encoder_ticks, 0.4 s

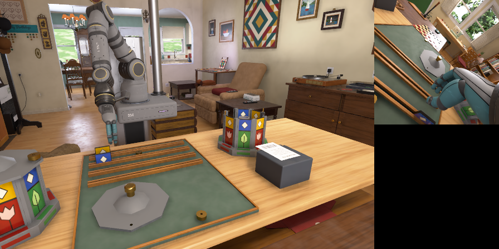R joints 65 27 41 125 -110 1 82, 459 -147 107, 1 0 -100, 100 -9 1, 18, tips 13 24 104, 18 55 106, 4 55 105. Torso joints 582. Base. Camera 1183 -181 381, -88 36 -32, 39 92 -2
2788,2359,2512,3469,799,2063,2979,18,13,24,104,18,55,106,4,55,105,582,0,0,2048

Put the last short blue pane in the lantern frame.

2884,2443,2515,3448,758,2027,2863,19,13,23,104,17,55,106,4,55,105,582,0,0,2048
